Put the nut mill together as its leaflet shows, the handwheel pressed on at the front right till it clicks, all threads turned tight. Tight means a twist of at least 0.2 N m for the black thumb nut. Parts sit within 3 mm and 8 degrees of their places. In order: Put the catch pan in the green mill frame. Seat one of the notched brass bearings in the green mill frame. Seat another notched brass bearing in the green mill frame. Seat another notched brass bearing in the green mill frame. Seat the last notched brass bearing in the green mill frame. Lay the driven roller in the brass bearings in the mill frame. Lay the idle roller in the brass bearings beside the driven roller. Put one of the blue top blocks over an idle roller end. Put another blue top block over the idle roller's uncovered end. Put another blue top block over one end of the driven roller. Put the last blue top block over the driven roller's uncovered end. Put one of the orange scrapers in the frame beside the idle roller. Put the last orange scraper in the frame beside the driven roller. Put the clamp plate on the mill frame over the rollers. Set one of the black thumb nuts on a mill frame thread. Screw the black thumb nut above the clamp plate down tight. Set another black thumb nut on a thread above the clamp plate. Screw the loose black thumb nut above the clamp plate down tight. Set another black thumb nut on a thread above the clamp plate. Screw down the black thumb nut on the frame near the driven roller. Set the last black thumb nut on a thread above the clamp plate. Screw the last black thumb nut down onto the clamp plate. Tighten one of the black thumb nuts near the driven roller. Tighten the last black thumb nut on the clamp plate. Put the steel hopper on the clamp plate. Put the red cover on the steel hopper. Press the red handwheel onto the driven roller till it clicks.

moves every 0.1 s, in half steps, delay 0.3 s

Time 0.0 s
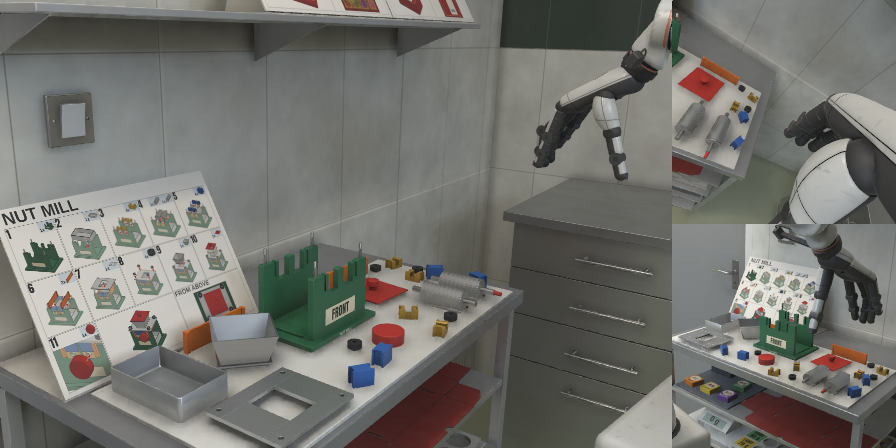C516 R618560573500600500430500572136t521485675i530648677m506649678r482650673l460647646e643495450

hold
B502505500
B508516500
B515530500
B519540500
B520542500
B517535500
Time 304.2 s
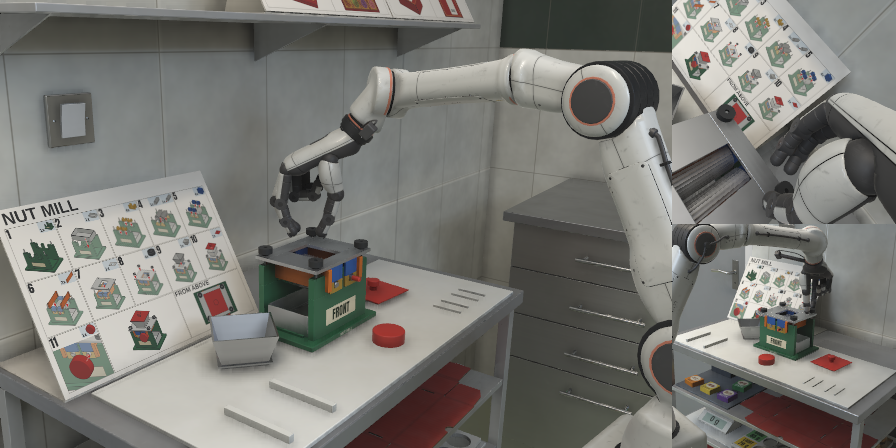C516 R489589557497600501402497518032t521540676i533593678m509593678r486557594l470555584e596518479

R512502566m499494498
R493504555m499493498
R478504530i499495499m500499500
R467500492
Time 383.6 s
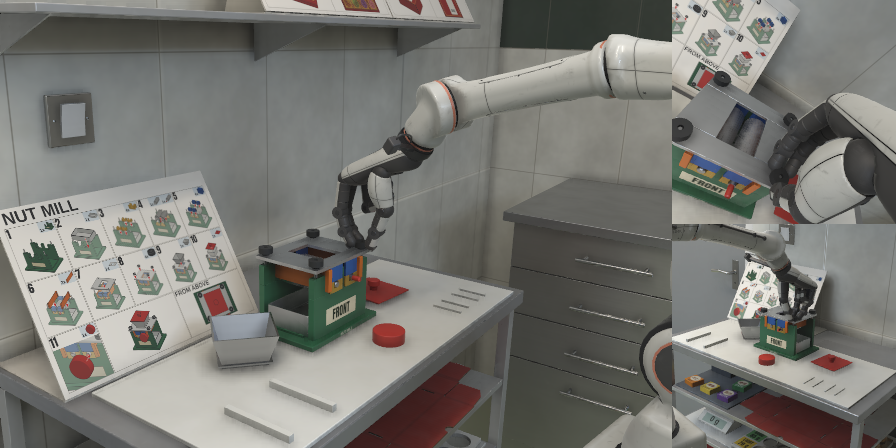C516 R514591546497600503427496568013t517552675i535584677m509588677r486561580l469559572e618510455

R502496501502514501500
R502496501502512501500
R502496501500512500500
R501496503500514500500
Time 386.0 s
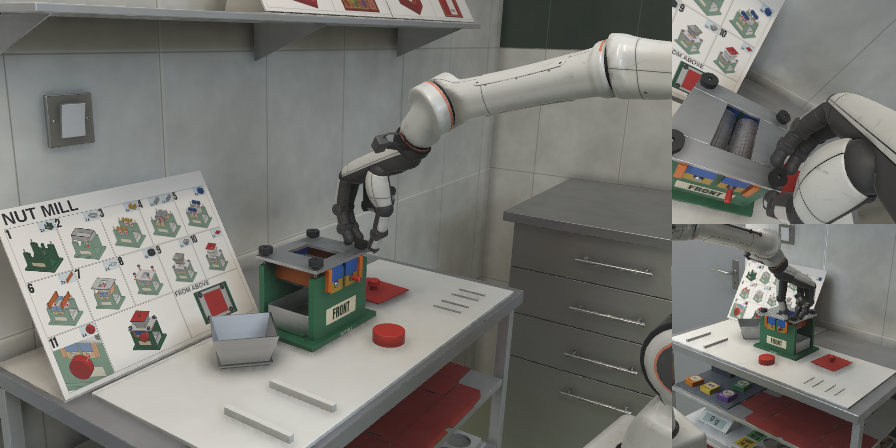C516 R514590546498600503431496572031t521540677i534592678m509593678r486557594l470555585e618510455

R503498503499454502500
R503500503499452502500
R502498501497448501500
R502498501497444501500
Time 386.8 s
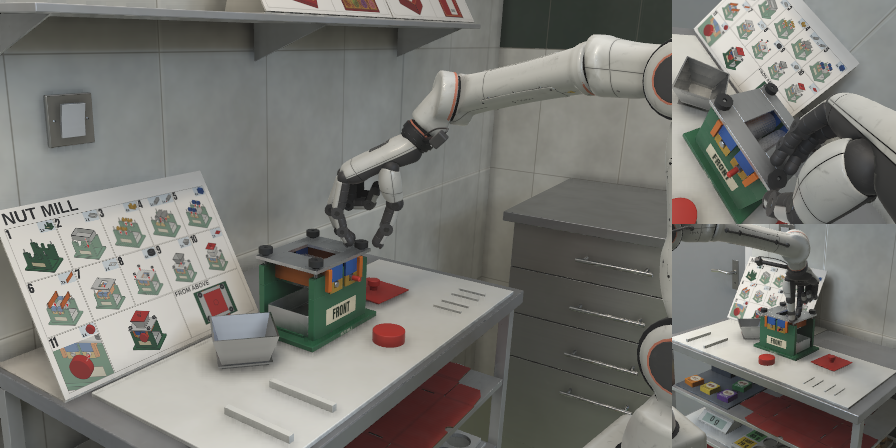C516 R515590547496600501400496505031t521540677i534592678m509593678r486557594l470555585e611512466

R502500501496480501500
R502500501498494499500
hold
hold
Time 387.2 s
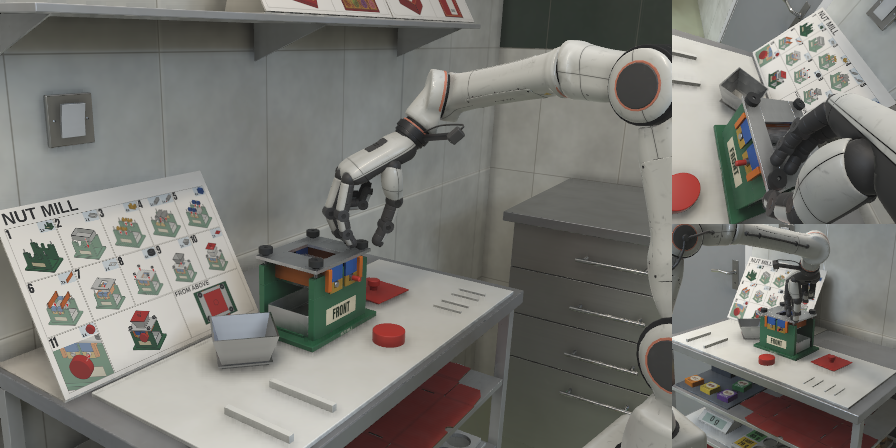C516 R515590547495600499403495475031t521540677i534592678m509593678r486557594l470555585e605515475

Rt500504500i500497500m500496500
R502500501498502499500t500505500i500496500m500495500
R502502501t500505500i500495500m500494500
R503502499500504500500t500505500i500495500m500494500
R503500497502516501500t500504500i501500500m500500499
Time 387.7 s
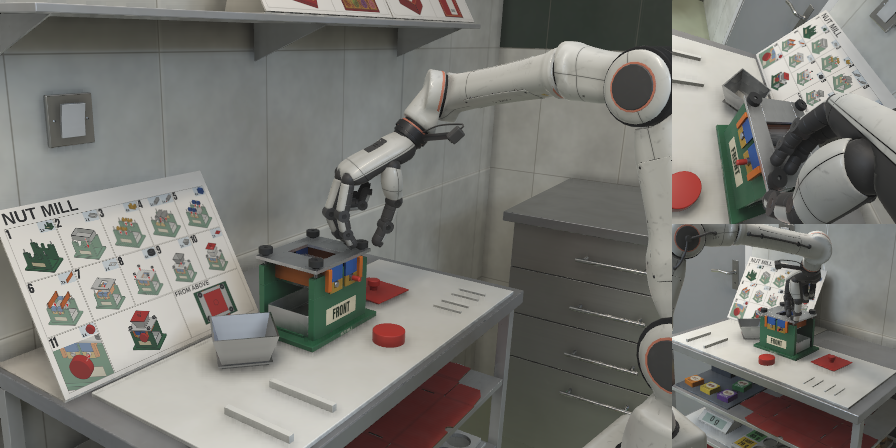C516 R515590547496600499403496475028t521542677i534591678m509591678r486557594l470555585e605515476

R503498497500528500500t500504500i500501500m500501499
R505498498500536500500t500504500
R503498497502538501500t500502500
R501498496502538501500t501513496i499492498m500493498r500500498l501501498
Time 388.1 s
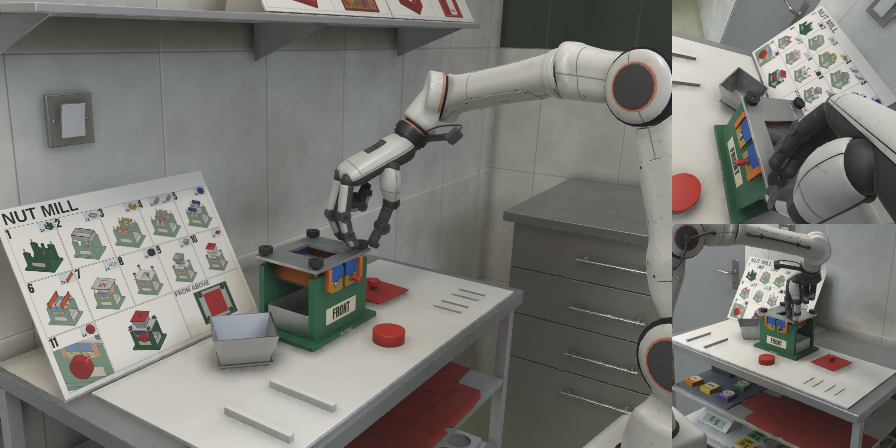C516 R515591547496600499401496484019t521548677i534588678m509588678r486557594l470555585e607514473

R501498496502536501500t504526490i497484495m499486494r500500496l501501496
R501498496502536501500t506537484i497479493m499481492r500500496
R501498496502538501500i497481493r500500496l501501496
R501498496502538501500t507530488i497484495m499483493r500500496l501501496
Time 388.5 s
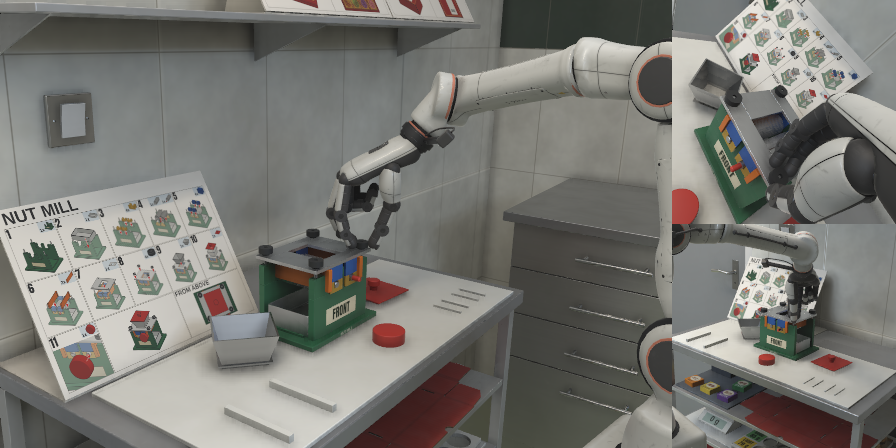C516 R515591547496600499401496511017t520550677i534588678m509588678r486557593l470556584e611512465

R501496498502536501500t508527490i497487496m499484494r500500496
R501496498502526501500t510531488i496486495m499482493r500501496l500501497
R502496501502514501500t511535485i496484494m499481491r500501496l500501497
R502496501502510501500t511533486i496485494m499482492r499501496l500501497
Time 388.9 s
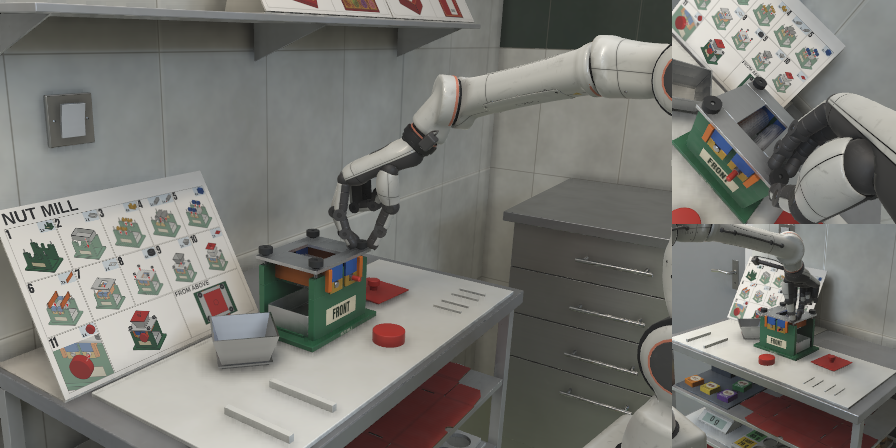C516 R515591546496600501408496538014t517551676i534585677m509589678r486557587l470557578e615511459

R502496501501510498500t511534485m500481491r499501496l500501497
R502496501501510498500t511535485i497483494l500501497
R502496501502510501500m500480491r500502498
R502496501502510501500t511535485l500501499
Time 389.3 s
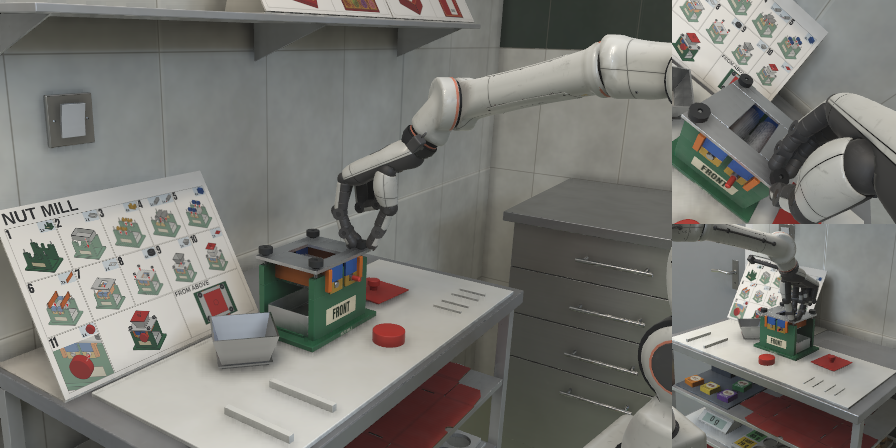C516 R515591546496600502413496549012t517552675i534584677m508588678r486558583l470558575e616511457

R502496501500508500500
R502496501500508500500t512535485r499502499
R502496501500510500500
R502496501500510500500t513536485
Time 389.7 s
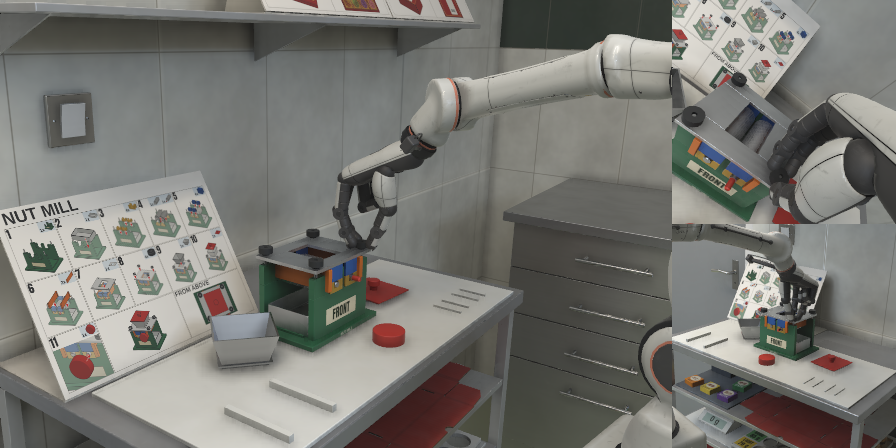C516 R515591546497600502416496555012t517552675i535583677m509588678r486560580l469559572e617510456

R502496501500510500500
R502496501500512500500t514536485i495485494
R502496501502512501500
R502496501502510501500t516535484
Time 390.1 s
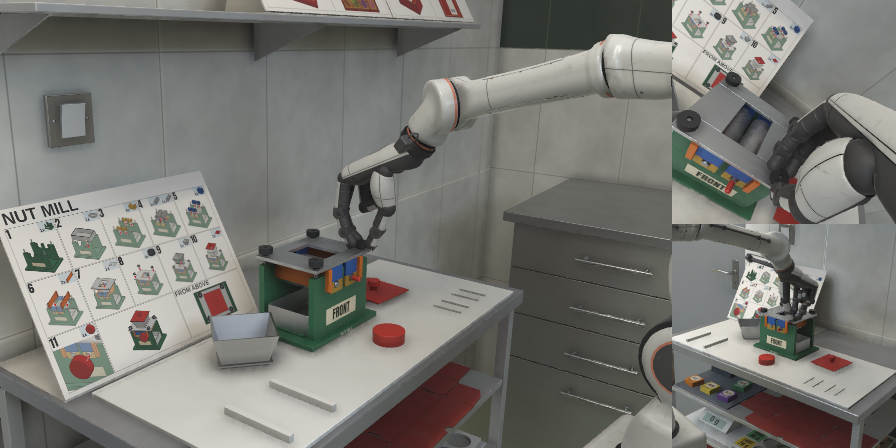C516 R515591546497600502420496560012t517552675i535583677m509588678r485561580l469560572e617510456

R503496503500510500500
R503496503
hold
hold
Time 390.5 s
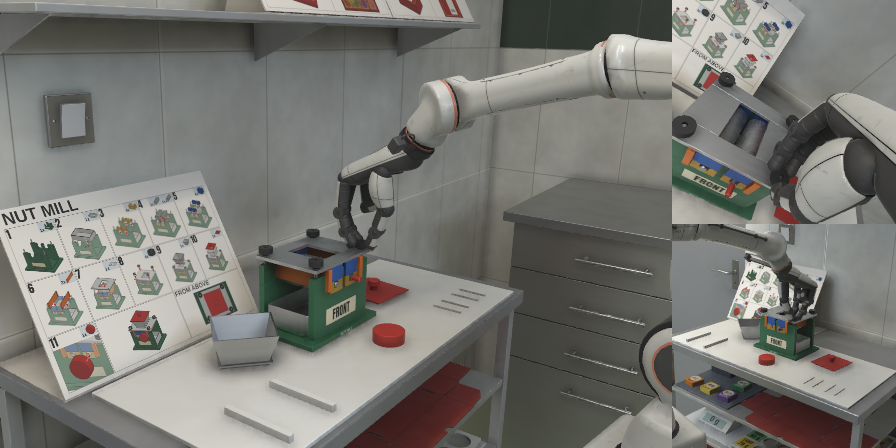C516 R514591546497600503424496565012t516553675i534583677m509588678r485561580l469560572e618510455

R503496503500506500500t517536484m499479490
R503496503500510500500
R503496503500512500500
R504496501502512501500t519536484i496484494
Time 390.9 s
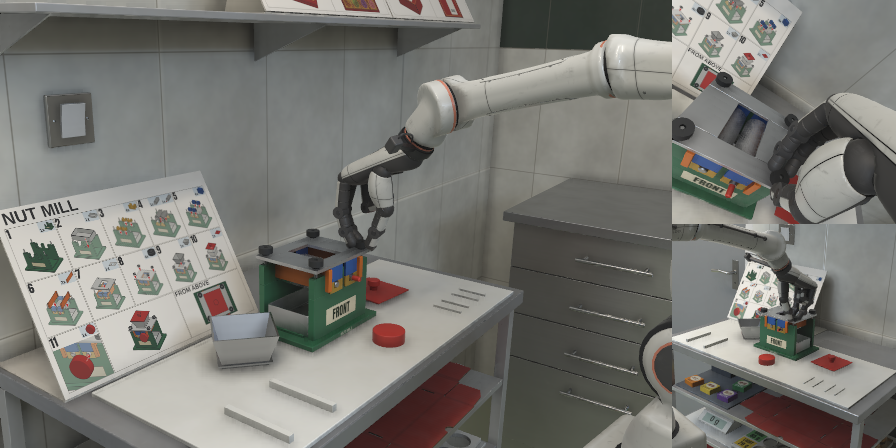C516 R514591546497600502426496567012t516553675i534583677m509588678r485561580l469560572e618510455

R504496501502512501500
R503496503501512498500
R503496503501512498500
R503496503500512500500
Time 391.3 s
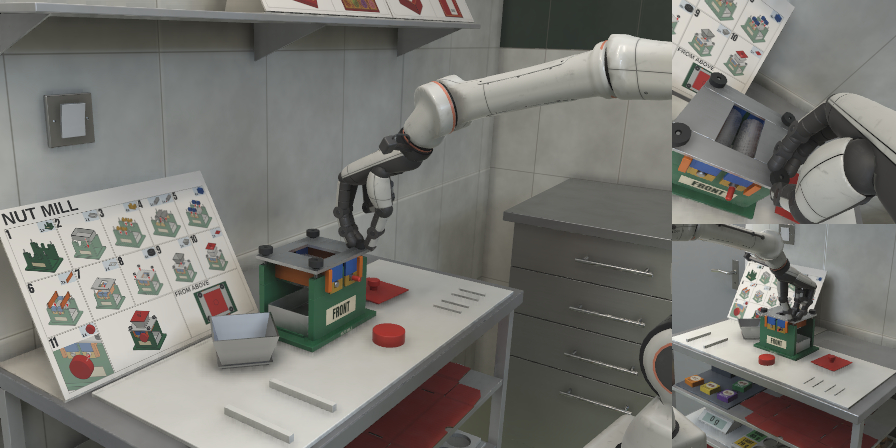C516 R514591546496600503430495572012t517553675i534583677m509588678r485561580l469560572e618510454

R505496504500514500500t521536484
R505496504500514500500
R505496504500512500500m498477489
R505496504500512500500
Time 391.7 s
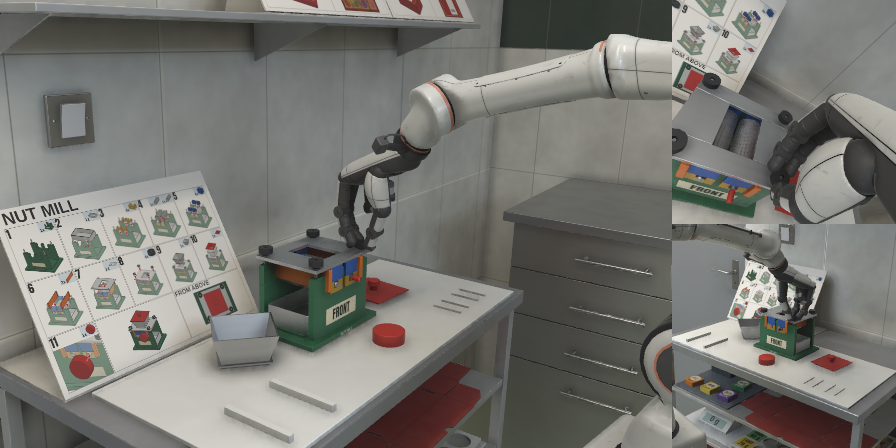C516 R514591546497600503436496576012t516552675i534582677m509589678r485561580l469560572e618510455

R505496504500514500500t522537484
R505496504500514500500
R505496504500514500500
R505496504500514500500t523537483
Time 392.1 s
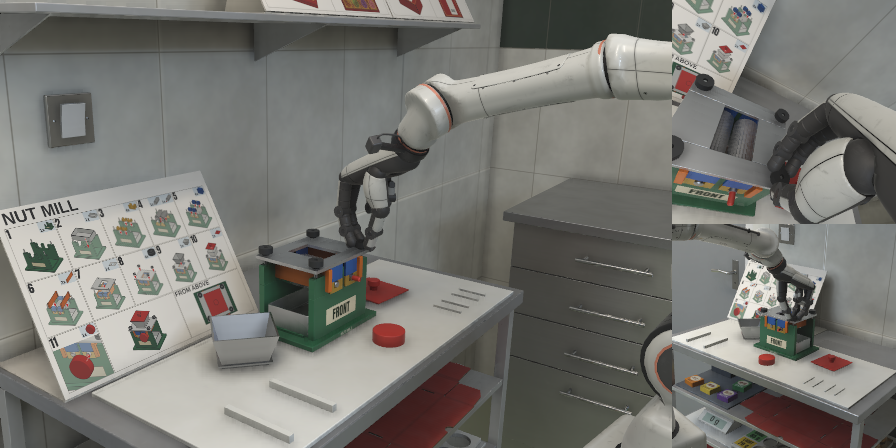C516 R514591546497600503441496580012t517552675i535582677m508589678r485561580l469560572e618510455

R505496504501514498500
R505496504501514498500
R505496504500514500500
R505496504502512501500
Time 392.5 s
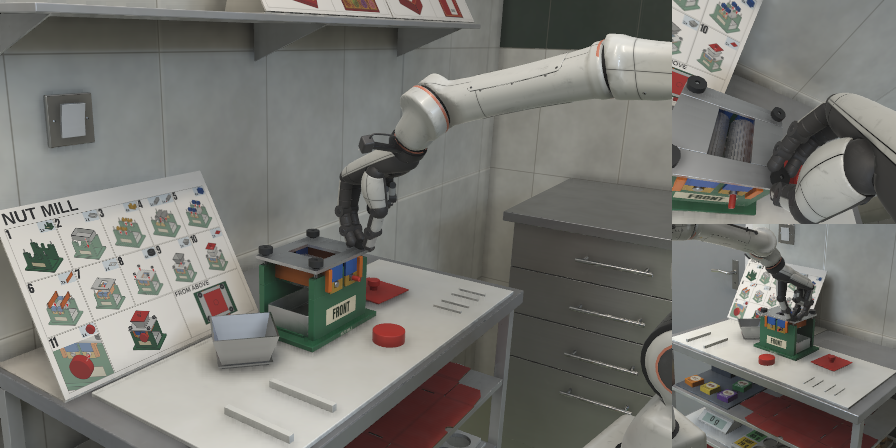C516 R514591546498600503447496584012t517552675i535582677m508589678r485561580l469560572e617510455

R509498505501510498500t508532486i496484494m499475488
Rt488513494i497486494m500483492
R511498493t488513494i498484494
R509500493500502500500t488513494i498483493m500486494
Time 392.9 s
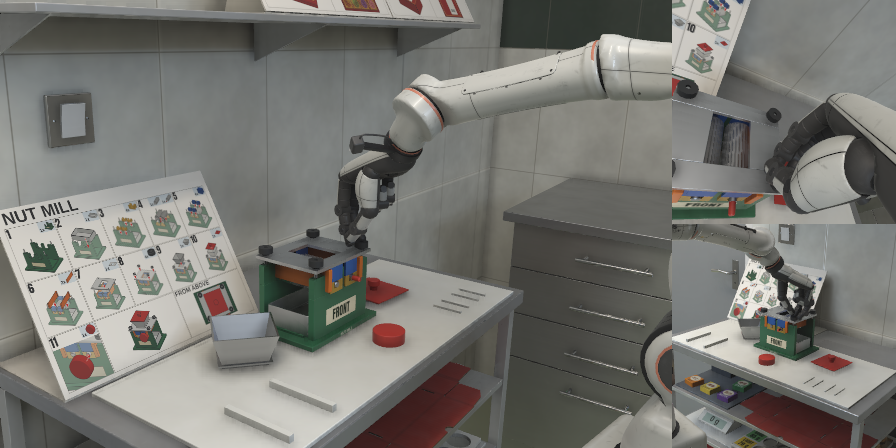C516 R513591547498600504452495588000t539574668i533582677m508582676r485561580l469560572e617510455

hold
Ri497481493
Rt492512495
Rt490502499i498487495m500491495r500499502l501499502
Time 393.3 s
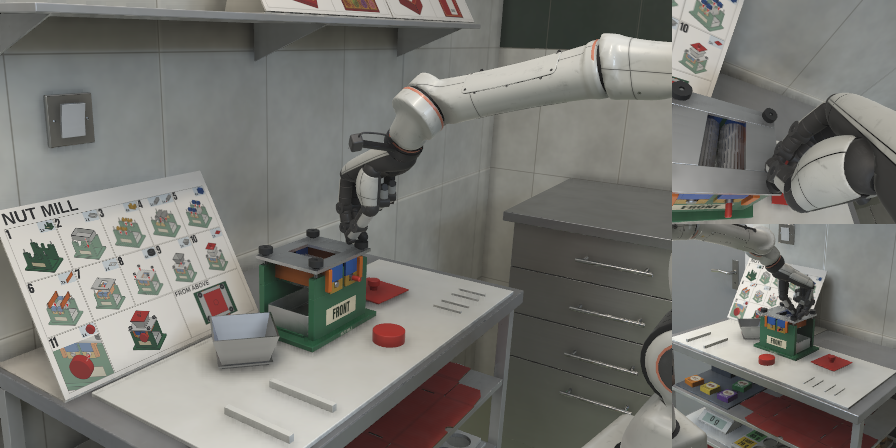C516 R514590547497600505453495588000t538575668i533585678m508581676r485561580l469560572e617510455

Rt489481506i500498498m500503499r501496505l502497507
Rt486467509i501506500m501510501r500497511l502495509
R507504492t486466509i501507500m501511502r500498507l501497509
Rt484463509m501510502
Rt485467507m500504501r500500503
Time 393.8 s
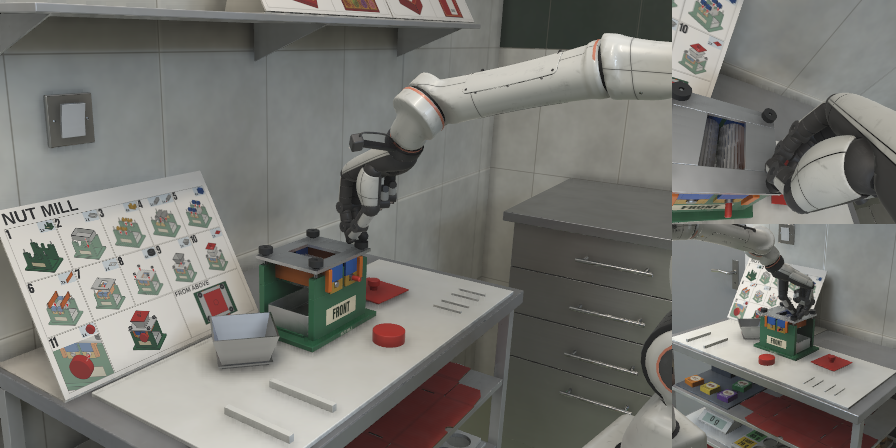C516 R513590547497600505453494588000t537570668i533586677m508585676r486558585l470556578e617510455

Rt489477504m500501500l500500502
Rt498500500m500499500r500500503
R503498499t503508499r500500503
Rt504509499
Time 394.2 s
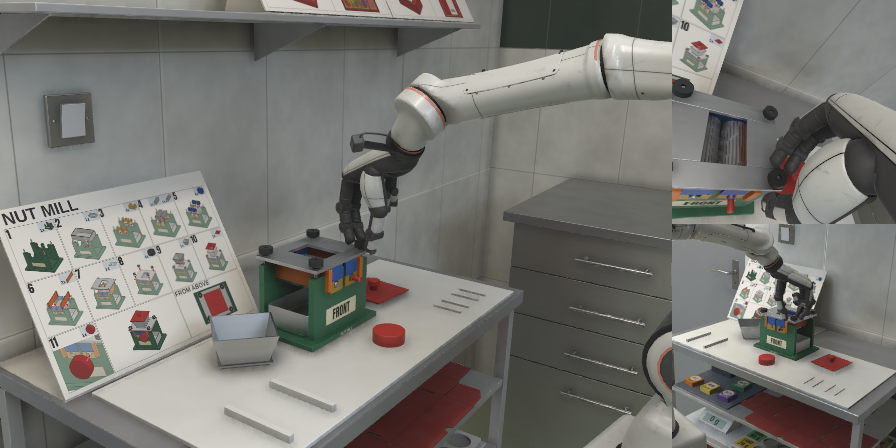C516 R514591546498600504453495588041t518531678i534592678m509594678r486557591l470555584e617510455

hold
R503496499
R503492499500496500500t501501500
R502488501500490500500
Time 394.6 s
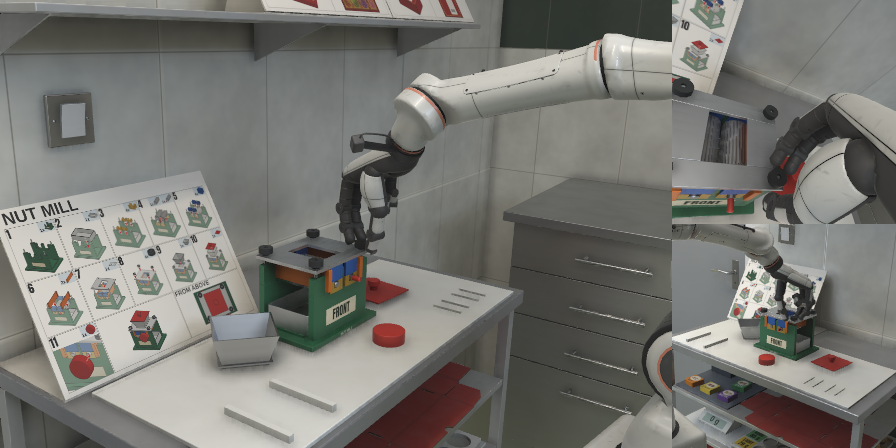C516 R514591546498600504453496588032t521539677i534592678m509593678r486557594l470555585e617510455

R502490501498474499500
R504496501498460499500
R504498501500454500500
R504498501499454502500
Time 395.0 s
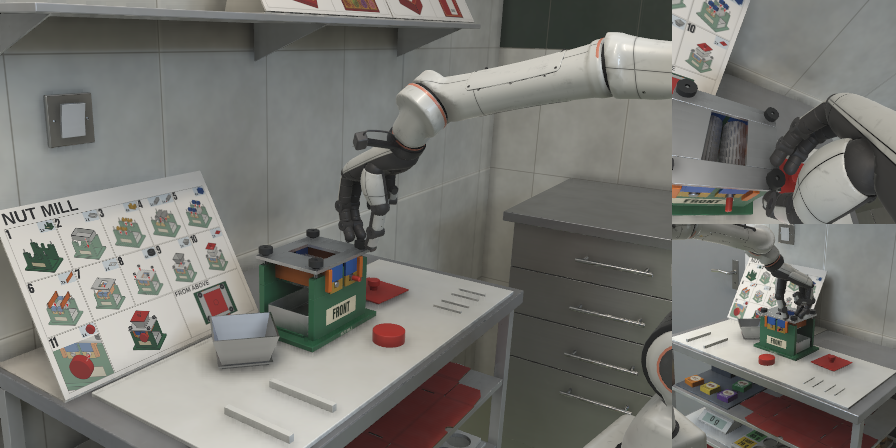C516 R514589546498600503445496583031t521540677i534592678m509593678r486557594l470555585e618510455

R504498501499454502500
R506500502499454502500
R503500503499452502500
R503502503497450501500
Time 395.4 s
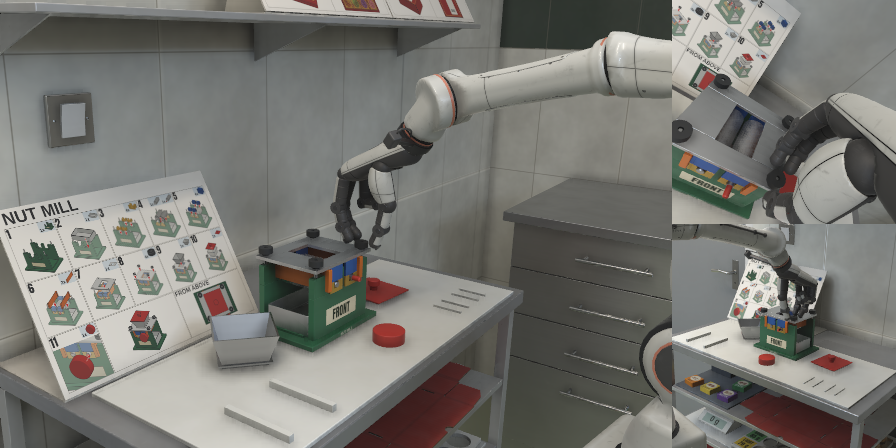C516 R515589546498600503420497560031t521540677i534592678m509593678r486557594l470555585e617510456

R501500503497446501500
R501502503497442501500
R501502503497446501500
R504504501497458501500
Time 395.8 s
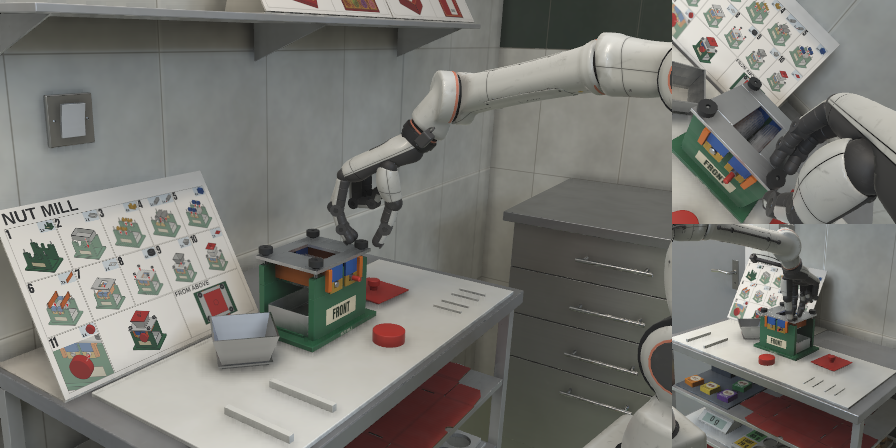C516 R515589547497600502403497526031t521540677i534592678m509593678r486557594l470555585e613511462

R504502501497474501500
R503500499497490501500
hold
hold
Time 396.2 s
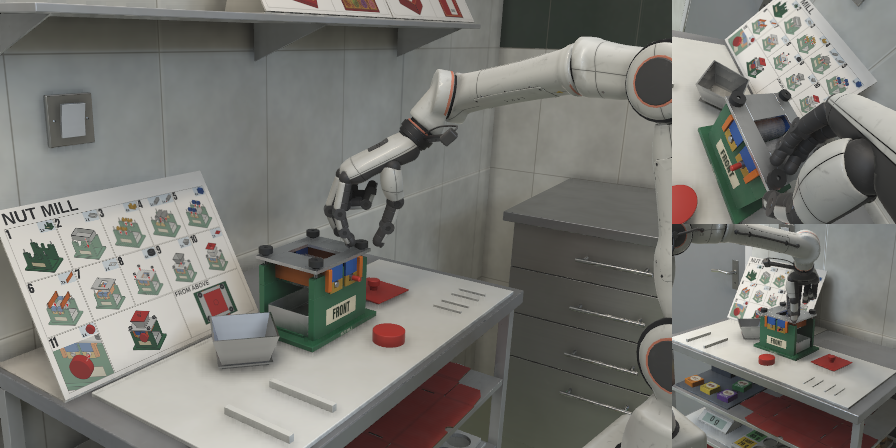C516 R515590547496600500400496494031t521540677i534592678m509593678r486557594l470555585e609513470

hold
R502502501t500505500i500496500m500495500
R501504503501498498500
R501504503t500505500i500496500m500495500
R500502500500502500500t500505500i499500500m500495500
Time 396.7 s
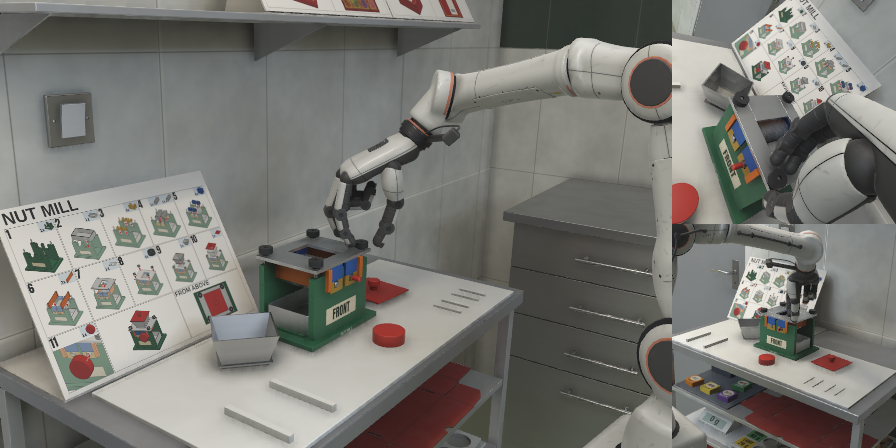C516 R515590547496600499400496493031t521540677i534592678m509593678r486557594l470555585e608513470

R503500499500516500500t500505500m500495500
R503500497500530500500t500505500m500499500
R504500495500536500500t500505500
R504500495502538501500t501513496i499494498m499492497r500500498l501500498
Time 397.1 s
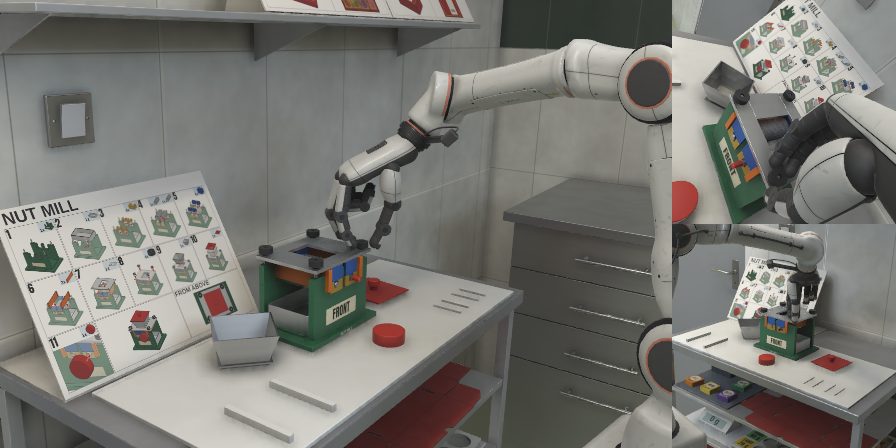C516 R514591548496600499400496495020t522547677i534589678m509587678r486557594l470555585e608513470

R501500496502538501500t504527490i498487496m499484493r500500496l501501496
R501500496500538500500t506537483i498481493m498478490r500500496
R501500496500538500500t508536484i498483494r500500496l501501496
R501500496502538501500t510536484i497483494m499478490r500500496l501501496
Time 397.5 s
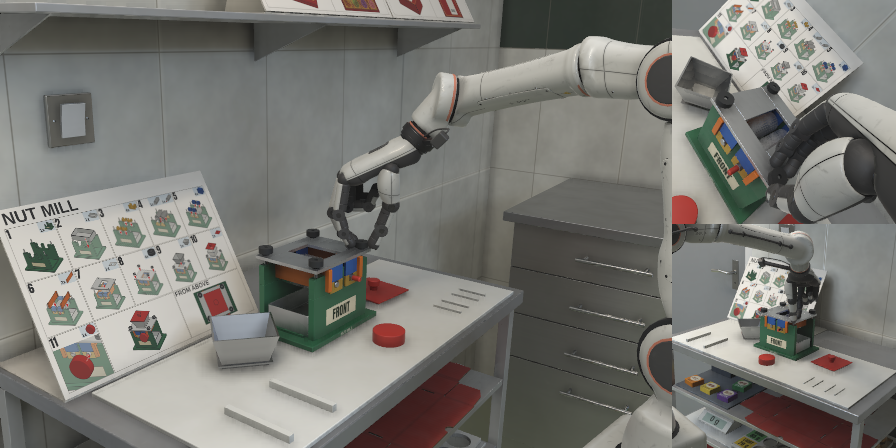C516 R515591547496600500402496521017t519550677i533589677m509587678r486557593l470555584e613511463

R499498496502538501500i496482494m500483492r500500496
R499498496500536500500t512535485r500501496l500501497
R499498496500526500500t513535485r500501496l500501497
R499498497503516499500
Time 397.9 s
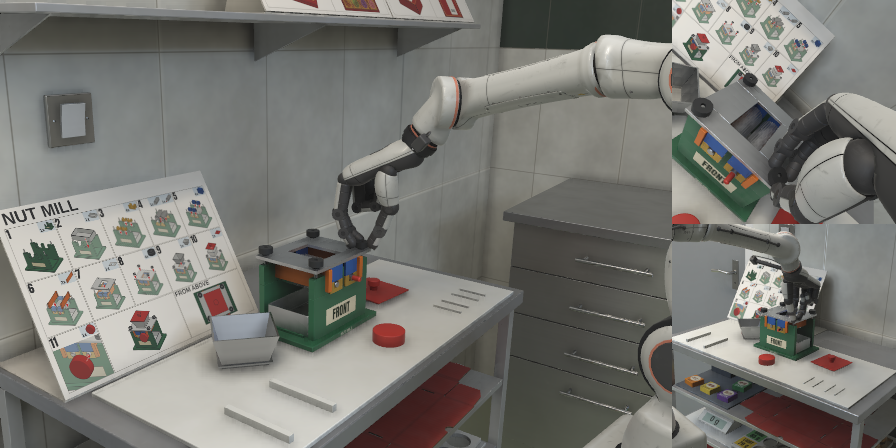C516 R515591547496600501412496547011t516552675i535587677m508583677r486557587l470557578e616511458

R499498497503512499500t516536485r500501496l500501497
R501498498500510500500
R501498498500510500500
R501498498500510500500t517536484m500481491r499502498l500501499
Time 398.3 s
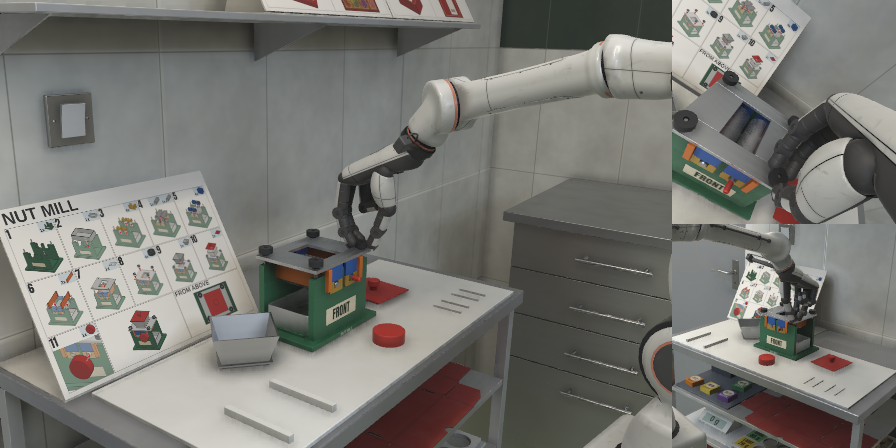C516 R515591547497600502421496561011t514552675i534585677m508584677r486558583l470558575e617510456

R501498498500510500500
R500498500500512500500t519536484
R501498498500512500500
R501498498500512500500
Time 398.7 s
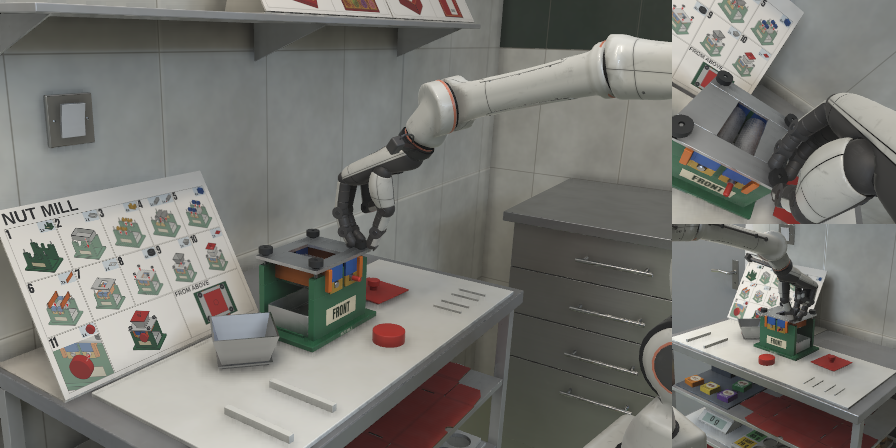C516 R515591547497600503425496566011t514552675i535585677m508584678r486560580l469559573e618510455

R501498498500512500500t520537484r500501499
R500498500500512500500
R500498500500510500500
R502498501500510500500
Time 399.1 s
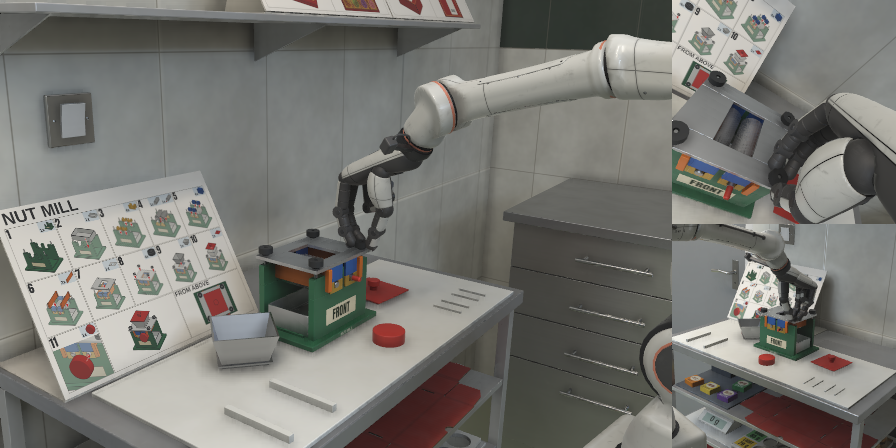C516 R514591546497600503430496571012t517552675i535585677m509585678r486560580l469560573e618510455

R502498501500512500500
R502498501500512500500t519537484i495484494m498478490
hold
hold
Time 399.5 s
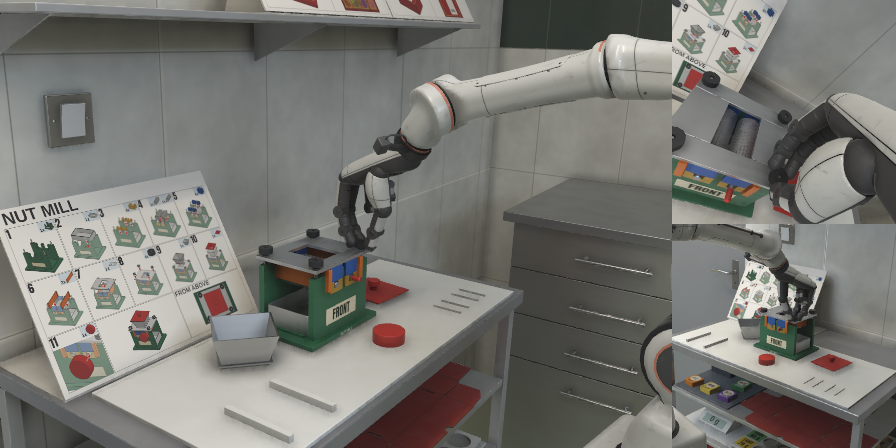C516 R514591546498600503435496576012t517552676i535584677m509586678r486561579l469560572e618510455

hold
R503498503500508500500
R503498503500512500500t520537483
R503498503500514500500
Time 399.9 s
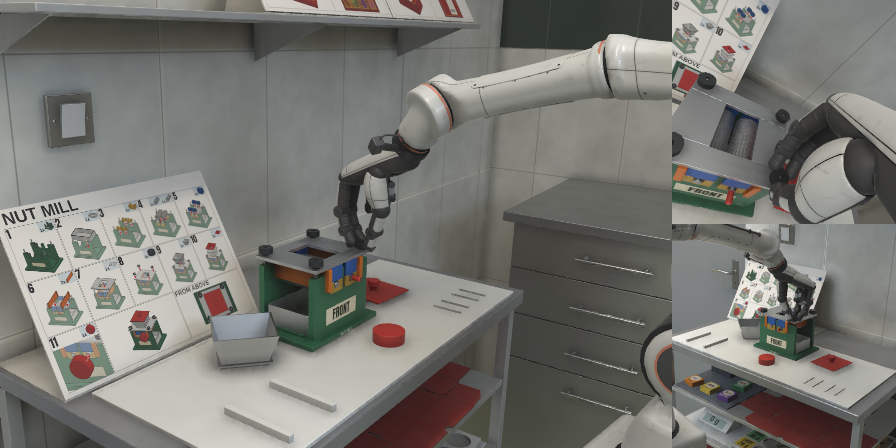C516 R514591546498600503437496577012t517552676i534585677m507586678r486561579l469560572e618510455

R503498503500514500500
R503498503500514500500
R503498503500514500500
R505498504500514500500
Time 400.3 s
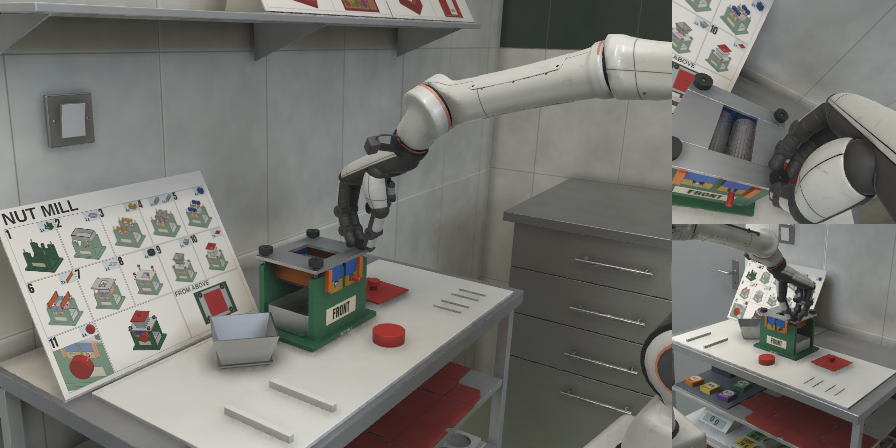C516 R514591546498600504441496581012t517552676i534584677m507586678r486561579l469560572e618510455

R505498504500514500500t522538483m500477489
R505498504500514500500
R505498504500514500500
R505498504500514500500
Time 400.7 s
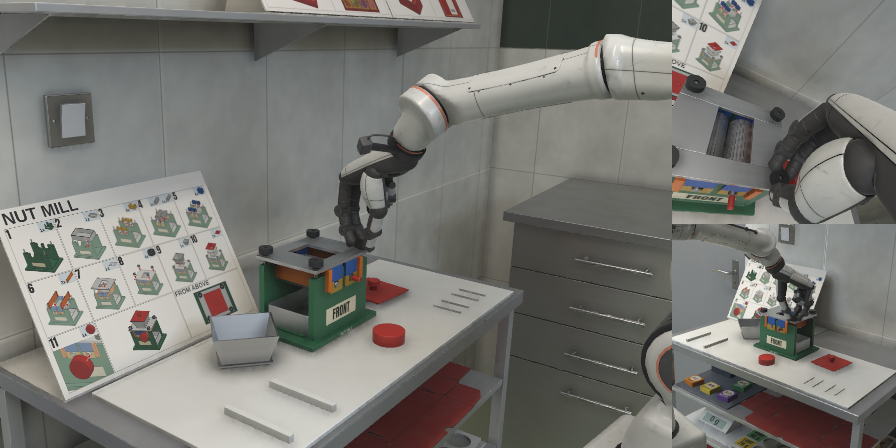C516 R514591546498600504447496584013t517551676i534584677m507586678r486561579l469560572e617510455

R505498504500514500500
R505498504498516499500
R505498504500516500500
R506498502499516502500
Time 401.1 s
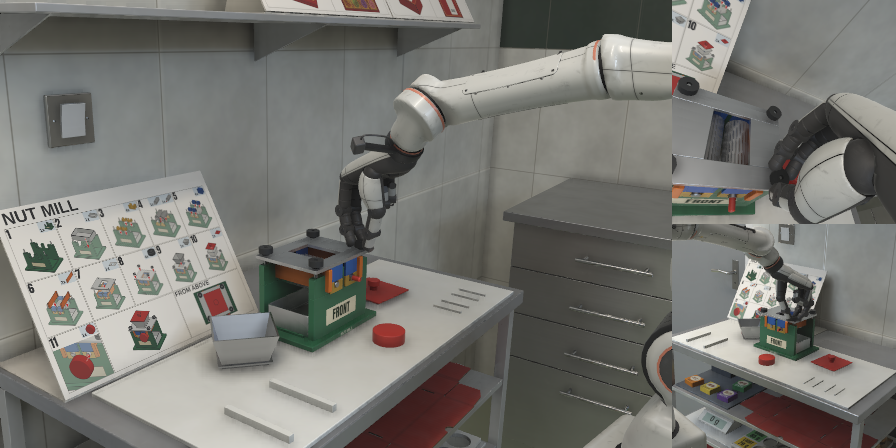C516 R514591546498600504452496588013t517551676i534584677m507586678r486561579l469560572e617510455

R508500503500514500500t512536484i497484494m501475488
R511498500498514499500t488518492i498487495m501480491
R508498495498512499500i499485494
R508500495501512498500m499482491
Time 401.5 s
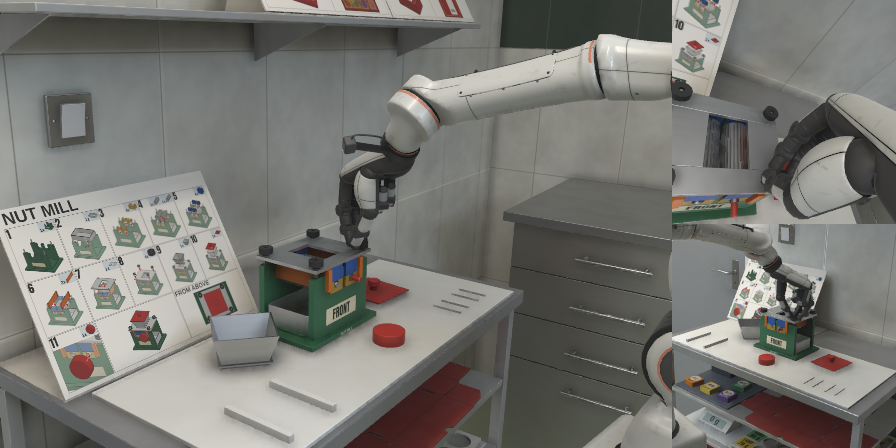C516 R513591547498600504460495591000t539571669i532583676m507583678r486561579l469560572e616511456

R511500493501510498500t488516492i498484494m499481491
R511500493498508499500
R510500495498504499500
hold
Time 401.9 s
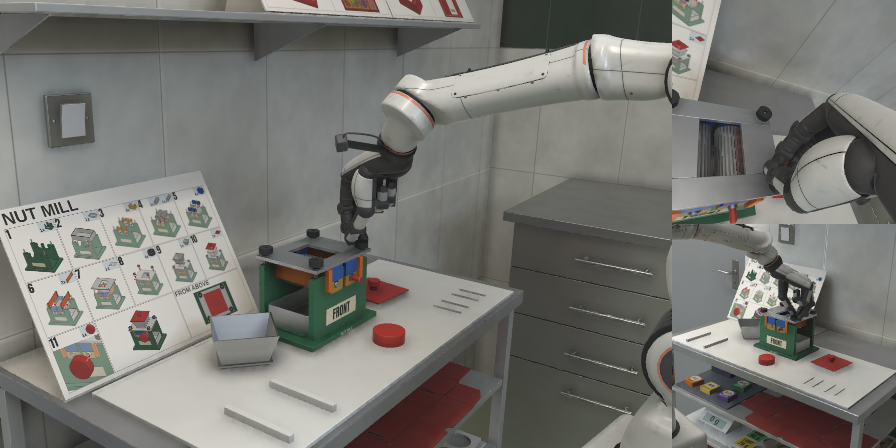C516 R513591547498600505467495594000t539571669i533583677m508583678r486561579l469560572e615511456

hold
Rt494511494i499486495m500483491r500500501
R511500493t491495501i500495498m501494495r500497504l500500503
Rt488475507i501505501m501506499r500497508l502496507
Rt487469508i501509501m501510500r500497512l502495508
Rt486466508m501509500l501497508
